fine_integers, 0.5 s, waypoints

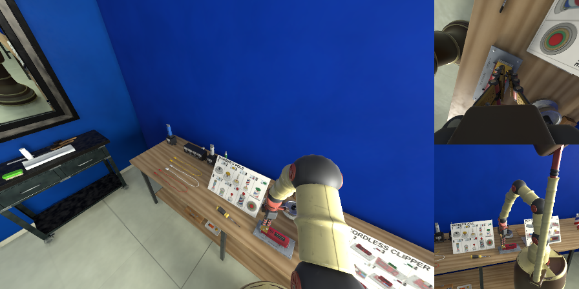R 463 -190 91, -1 0 -100, 96 -29 -1, 8. Base. Camera 64 175 1013, 80 -13 -59, -16 -99 0
46322,-19046,9073,-25201,-18697,94,772,0,0,0

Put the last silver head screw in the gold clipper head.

46415,-19006,8322,-25190,-18695,105,26,8,11,0
